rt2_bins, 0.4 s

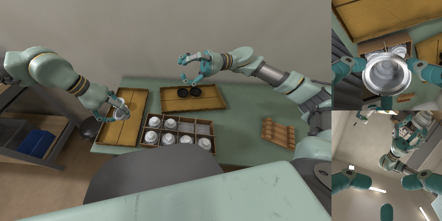R 460 -137 324, 0 100 0, -100 0 0, 44, tips 0 -30 133, 26 15 133, -26 15 133. L 405 114 194, 0 -44 -90, 100 0 -1, 61, tips 0 38 146, 33 -20 146, -33 -19 146. Base. Camera 97 -14 591, 57 -11 -81, -19 -98 0

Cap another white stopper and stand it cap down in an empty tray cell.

0 128 180 131 128 128 128 176 128 128 128 128 128 128 128 128 128 144 120 166 49 127 127 173 128 128 128 128 128 128 128 128 128 128 128 128
